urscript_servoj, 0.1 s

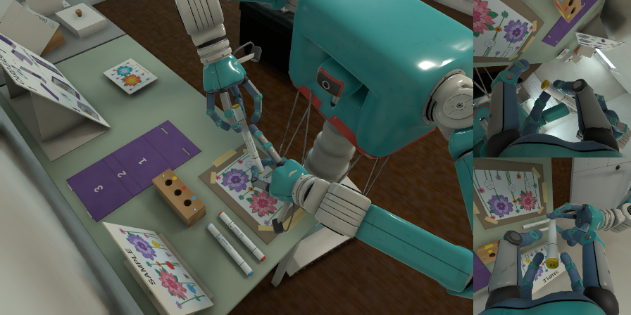R joints 102 35 -63 84 116 -71 18, 451 63 284, -8 57 -82, 59 69 42, 44, tips 0 -29 123, 29 0 123, 0 29 123, -29 0 123. L joints 53 71 -42 119 -62 41 53, 436 129 197, 14 -88 -45, 99 16 -1, 9, tips 0 11 122, 54 0 127, 0 -11 122, -98 0 107. Torso joints 328. Base. Camera 679 429 740, -31 -51 -80, -87 49 3
servoj([1.7888, 0.6036, -1.1050, 1.4671, 2.0226, -1.2453, 0.3093]) # right
rq_move(166) # right
set_thumb([0.000, -0.029, 0.123]) # right
set_index([0.029, 0.000, 0.123]) # right
set_middle([0.000, 0.029, 0.123]) # right
set_ring([-0.029, 0.000, 0.123]) # right
servoj([0.9173, 1.2334, -0.7257, 2.0851, -1.0771, 0.7237, 0.9202]) # left
rq_move(237) # left
set_thumb([0.000, 0.011, 0.122]) # left
set_index([0.054, 0.000, 0.127]) # left
set_middle([0.000, -0.011, 0.122]) # left
set_ring([-0.098, 0.000, 0.107]) # left
set_torso([0.328])
set_base([0.000, 0.000, 0.0000])

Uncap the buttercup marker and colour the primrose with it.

servoj([1.7798, 0.5759, -1.1354, 1.4721, 2.0014, -1.2014, 0.3193]) # right
rq_move(165) # right
servoj([0.9188, 1.2361, -0.7237, 2.0879, -1.0755, 0.7240, 0.9227]) # left
rq_move(255) # left
set_thumb([0.000, -0.010, 0.107]) # left
set_middle([0.000, 0.018, 0.099]) # left
set_ring([-0.098, 0.000, 0.106]) # left
set_base([0.000, 0.000, 0.0004])
